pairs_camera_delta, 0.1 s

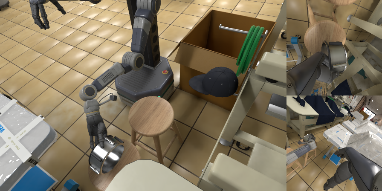R -374 -326 757, 25 65 71, -35 75 -56, 96, tips 15 -12 123, 21 106 124, 4 106 125, -13 107 122, -28 104 102. L -163 207 725, 25 71 -66, -10 -66 -74, 3, tips 15 -36 124, 21 -52 126, 4 -54 124, -13 -57 121, -28 -49 110. Camera 1309, -14 -62 -77

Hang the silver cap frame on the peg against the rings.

R: position x=+0 y=+0 z=+0 rotation rx=-0.1 ry=+0.0 rz=+0.0 | L: position x=+12 y=-28 z=-10 rotation rx=+3.1 ry=+1.6 rz=-1.8 grip=-3 thumb thumb_x=+3 thumb_y=-31 thumb_z=-14 index index_x=-1 index_y=+19 index_z=-9 middle middle_x=+1 middle_y=+7 middle_z=-3 ring ring_x=+1 ring_y=+4 ring_z=-2 little little_x=+0 little_y=+0 little_z=+0
